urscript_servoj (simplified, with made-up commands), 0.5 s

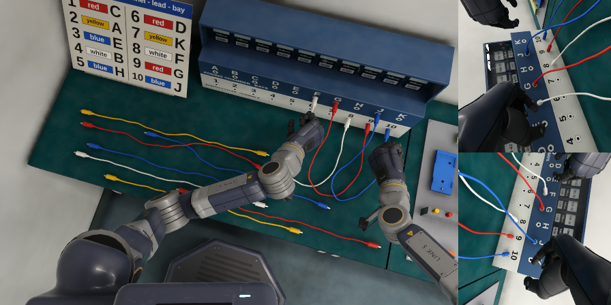R joints 68 100 -129 111 -19 -34 59, 541 -325 150, 67 -49 -56, 61 79 4, 13, tips 15 27 124, 15 67 126, 6 44 74, -10 41 66, -21 39 60. L joints -12 33 -43 90 -22 -66 -19, 560 -69 154, 73 39 -56, -49 87 -4, 12, tips 15 -27 124, 15 -67 125, 6 -43 73, -10 -41 66, -21 -39 60. Torso joints 582. Base. Camera 149 -10 1148, 27 9 -96, 29 -96 -1
right: servoj([1.1798, 1.7398, -2.2480, 1.9393, -0.3357, -0.5944, 1.0210])
right: rq_move(220)
right: set_thumb([0.015, 0.027, 0.124])
right: set_index([0.015, 0.067, 0.126])
right: set_middle([0.006, 0.044, 0.074])
right: set_ring([-0.010, 0.041, 0.066])
right: set_little([-0.021, 0.039, 0.060])
left: servoj([-0.2142, 0.5740, -0.7448, 1.5703, -0.3886, -1.1536, -0.3344])
left: rq_move(223)
left: set_thumb([0.015, -0.027, 0.124])
left: set_index([0.015, -0.067, 0.125])
left: set_middle([0.006, -0.043, 0.073])
left: set_ring([-0.010, -0.041, 0.066])
left: set_little([-0.021, -0.039, 0.060])
set_torso([0.582])
set_base([0.000, 0.000, 0.0000])

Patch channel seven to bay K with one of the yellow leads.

right: servoj([0.8669, 1.6700, -2.2402, 2.0245, -0.0096, -1.1115, 0.9441])
right: set_index([0.015, 0.067, 0.125])
right: set_middle([0.007, 0.044, 0.074])
right: set_little([-0.021, 0.039, 0.059])
left: servoj([-0.0132, 0.3548, -0.7452, 1.7917, -0.5494, -1.2372, -0.3573])
left: set_middle([0.006, -0.044, 0.074])
set_torso([0.581])
set_base([0.000, 0.000, 0.0001])
